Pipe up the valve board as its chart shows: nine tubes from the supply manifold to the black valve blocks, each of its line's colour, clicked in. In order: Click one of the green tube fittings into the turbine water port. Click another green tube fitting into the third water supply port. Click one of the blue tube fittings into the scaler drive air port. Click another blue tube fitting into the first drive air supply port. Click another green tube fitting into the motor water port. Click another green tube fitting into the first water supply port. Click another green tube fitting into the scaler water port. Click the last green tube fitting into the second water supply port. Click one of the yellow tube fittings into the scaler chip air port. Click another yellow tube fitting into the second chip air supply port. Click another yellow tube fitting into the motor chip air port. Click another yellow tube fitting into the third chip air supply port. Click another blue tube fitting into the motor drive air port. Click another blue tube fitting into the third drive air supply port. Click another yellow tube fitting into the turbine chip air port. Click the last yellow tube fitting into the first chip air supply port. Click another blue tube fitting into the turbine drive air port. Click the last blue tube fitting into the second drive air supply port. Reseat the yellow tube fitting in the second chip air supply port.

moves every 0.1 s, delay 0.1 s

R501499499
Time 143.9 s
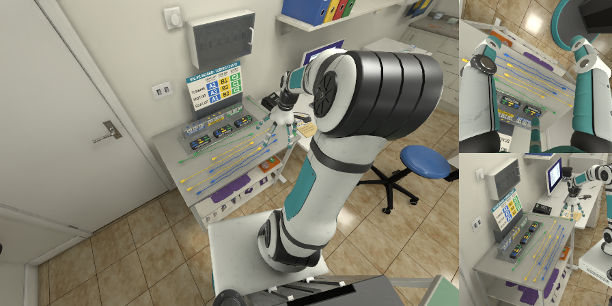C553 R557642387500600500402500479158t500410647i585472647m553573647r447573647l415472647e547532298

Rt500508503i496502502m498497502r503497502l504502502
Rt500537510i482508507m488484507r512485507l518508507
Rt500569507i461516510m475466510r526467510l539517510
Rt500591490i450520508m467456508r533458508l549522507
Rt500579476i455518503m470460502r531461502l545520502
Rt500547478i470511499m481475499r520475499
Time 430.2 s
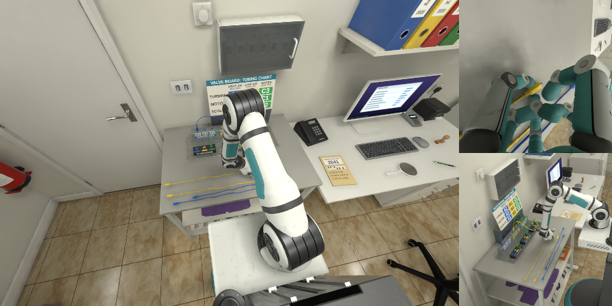C553 R544717383567571522551478417027t500483646i526492608m516521608r488516647l520507593e513575344

Rr509488494
Rt500510496r510486491
Rt500516490r509484489
Rt500519487r507483489
Rt500520486
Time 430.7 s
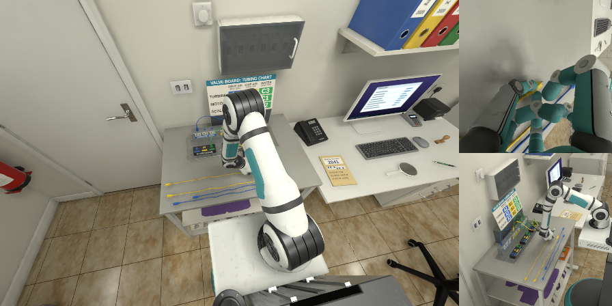C553 R544717383567571522551478417015t500493646i526492608m516521608r495512646l520507593e513575344

Rt500519486
hold
hold
hold
hold
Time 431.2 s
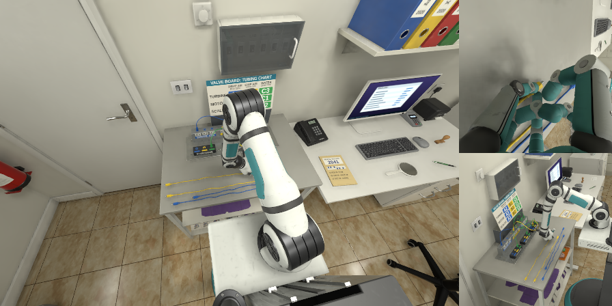C553 R544717383567571522551478417014t500496645i526492608m516521608r494513646l520507593e513575344

hold
R502500499
hold
hold
R501491500502501501500
R501482501503503504500
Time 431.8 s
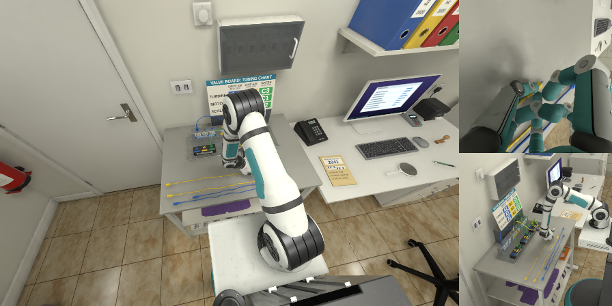C553 R544717383567571522551478417014t500496645i526492608m516521608r494513646l520507593e513575344

R500479501505507508500
R499480502506510511500
R498481504507511512500
R497483505507511513500
R496485505507511513500
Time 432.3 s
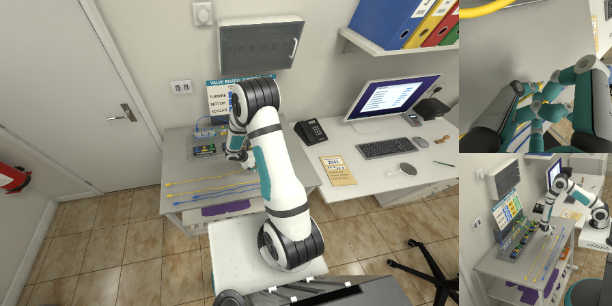C553 R542707385557580521539496408014t500496645i526492608m516521608r495513646l520507593e519563338

R496486506507511513500
R495487507507511513500
R495489507507511513500
R494491507506511513500
R493492508506511514500
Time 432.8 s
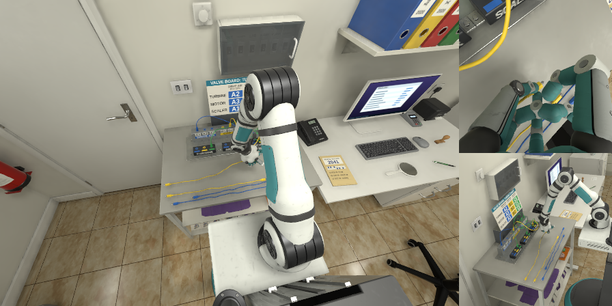C553 R538700389540589522517516403014t500496644i526492608m516521608r495513646l520507593e526554332

R493492508506511514500
R493493508506511513500
R493494508506511513500
R493495508506511513500
R493496508506511514500
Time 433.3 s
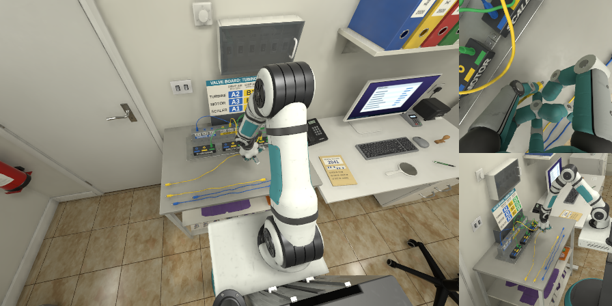C553 R533697394520595526488529405014t500496644i526492608m516521608r495513646l520507593e531549329

R492496509506511514500
R492495509506511513500
R492496508506511513500
R491497508506512514500
R491497509506512514500
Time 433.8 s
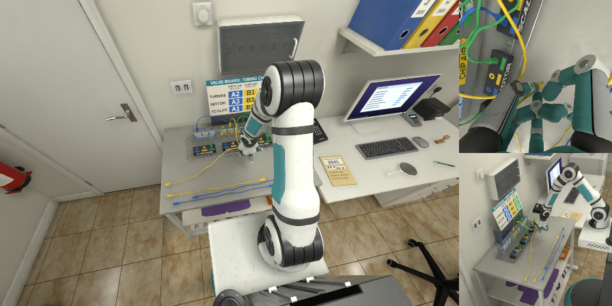C553 R527695400501594534460532414014t500496644i526492608m516521608r495513646l520507593e535548328

R491496509507511513500
R490497509507511513500
R489497509507511513500
R489497510507511512500
R488497511507511512500
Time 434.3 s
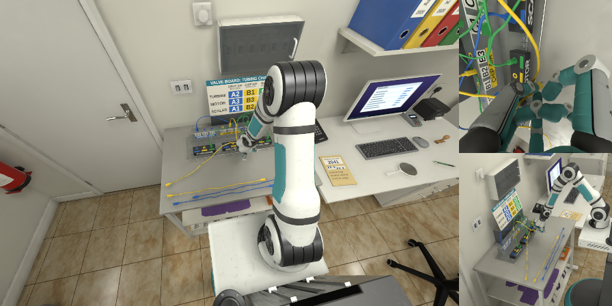C553 R520693406488588547435529430014t500496644i526492608m516521608r495513646l520507593e535549329

R487498512508511512500
R486498513509512512500
R485499515509512512500
R484502517509511511500
R483505519510511510500
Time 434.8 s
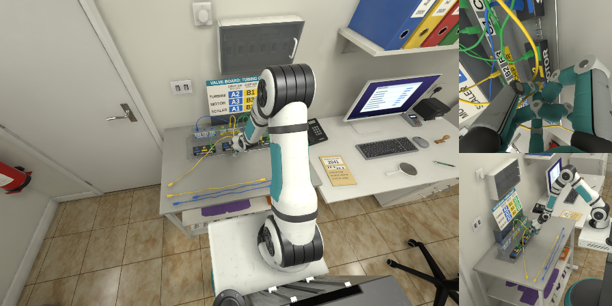C553 R512693414482577561417522448014t500496644i526492608m516521608r495513646l520507593e533552332

R485510520510511508500
R488514519508510506500
R492516514505507504500
R496513509
R500507504
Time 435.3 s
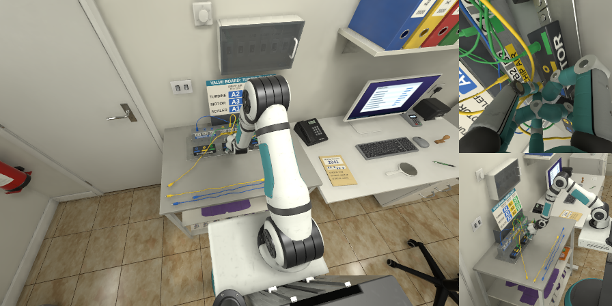C554 R505700424485566573408517466014t500496644i526492608m516521608r495513646l520507593e525564341

hold
hold
hold
hold
hold
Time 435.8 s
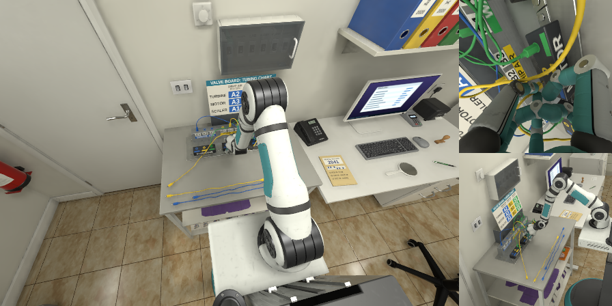C553 R505701425485566574408517466014t500496644i526492608m516521608r495513646l520507593e525565342

hold
hold
R506501500501501501500
R511504501502501501500
R510505501
R506503500
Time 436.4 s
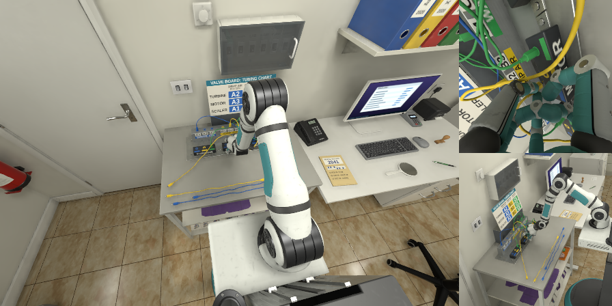C553 R508702425485565575407517467014t500496644i526492608m516521608r495513646l520507593e527567344

R503503499
R501503499
R501503500
R501503500
R501502499
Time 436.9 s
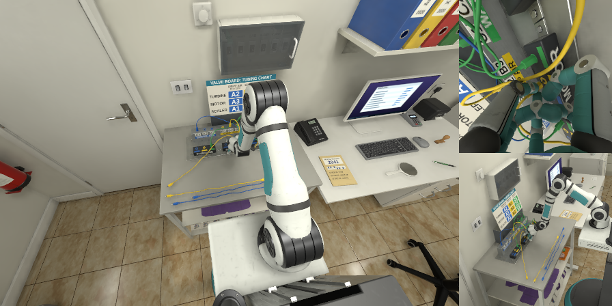C553 R509704425485565575407517467014t500496644i526492608m516521608r495513646l520507593e527568345

hold
hold
R500503498500504500500
R499505498500508499500
R497506497500510498500
